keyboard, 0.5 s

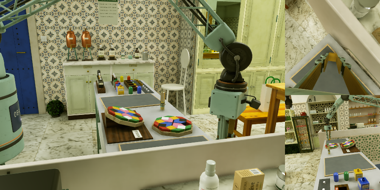R 273 408 676, 0 100 0, -60 0 -80, 34. Camera 1204, 0 27 96, 100 -1 0

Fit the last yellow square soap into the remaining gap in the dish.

> a10 r44 w53 e3 x34
